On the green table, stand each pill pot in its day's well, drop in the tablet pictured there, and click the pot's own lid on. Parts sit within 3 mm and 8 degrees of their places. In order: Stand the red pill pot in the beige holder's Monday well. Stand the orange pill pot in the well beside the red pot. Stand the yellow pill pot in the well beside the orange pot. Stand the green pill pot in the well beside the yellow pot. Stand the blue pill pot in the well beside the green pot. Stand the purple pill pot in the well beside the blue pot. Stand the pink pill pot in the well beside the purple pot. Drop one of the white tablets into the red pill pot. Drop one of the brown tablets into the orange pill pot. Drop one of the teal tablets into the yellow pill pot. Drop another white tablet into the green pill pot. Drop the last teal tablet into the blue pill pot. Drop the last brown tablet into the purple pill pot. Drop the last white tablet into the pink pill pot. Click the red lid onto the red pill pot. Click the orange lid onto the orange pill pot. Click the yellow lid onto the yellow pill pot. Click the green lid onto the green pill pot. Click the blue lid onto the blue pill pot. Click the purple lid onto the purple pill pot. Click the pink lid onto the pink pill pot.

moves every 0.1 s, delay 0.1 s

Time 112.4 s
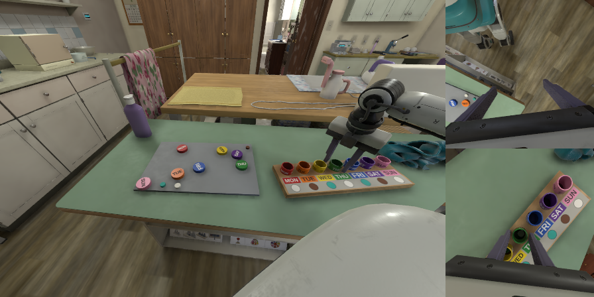C540 R605599344516598512561500421050e634539272 L406548260500600500415500447128e384509194 E468540

R500500500500500500486
R500500500
hold
hold
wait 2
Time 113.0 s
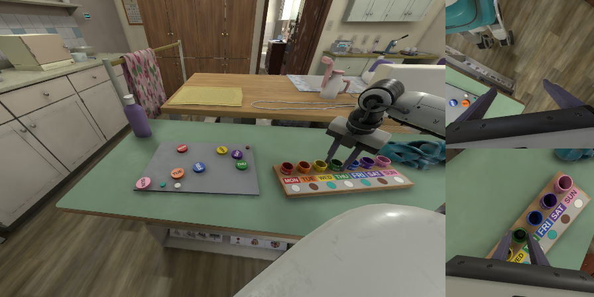C540 R605599344516598512561500421039e634539272 L406548260500600500415500447128e384509194 E468540

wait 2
R500487500
R500475500
R500472500
R500476500500500499500
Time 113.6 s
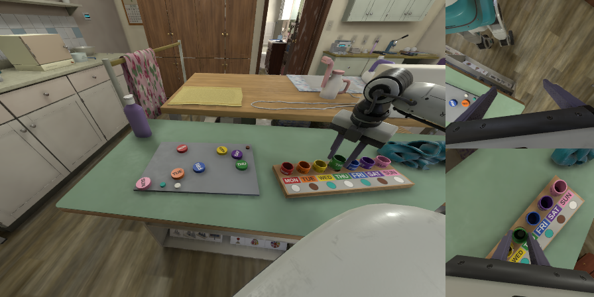C540 R605590344516598512561500421039e634539273 L406548260500600500415500447128e384509194 E468540

R500486500499500493500
R501495500498500487500
R500500501497500484500e492489524
R500501500497500484500
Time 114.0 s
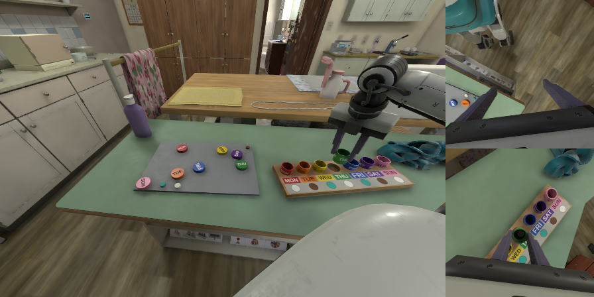C540 R605587344531594510560488421039e632536281 L406548260500600500415500447128e384509194 E468540

R500501499497500484500
R500500500497500486500e490498523
R500500500499500497500
R500500500502500510500
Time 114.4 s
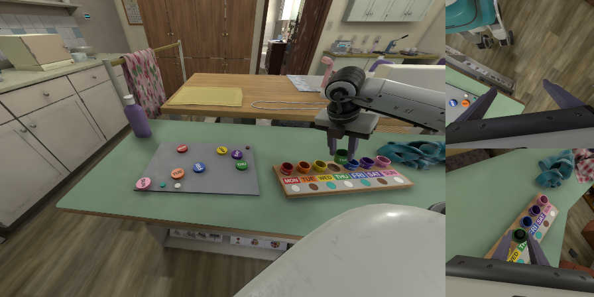C540 R605587344547588507557476422039e629535288 L406548260500600500415500447128e384509193 E468540

R500499500503500516500
R500500499503500517500
R500501500503500517500
R500500500503500515500
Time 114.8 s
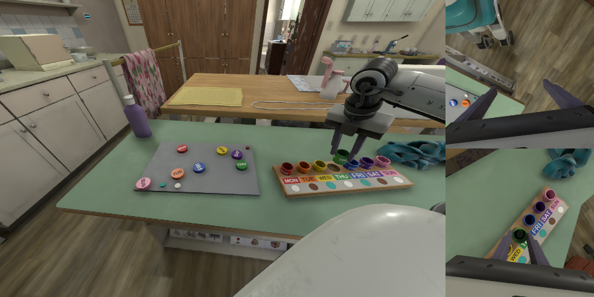C540 R605587344524597511561494421039e633534276 L406548260500600500415500447128e384509194 E468540

R500499500502500509500
hold
hold
R500509500
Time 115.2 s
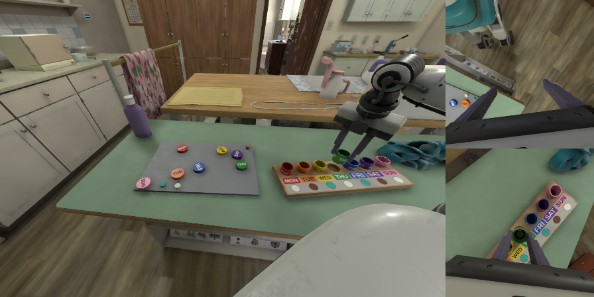C540 R605587344516598512561500421039e634534272 L406548260500600500415500447128e384509194 E468540

R500517500
R500517500
R500512500
R500506500
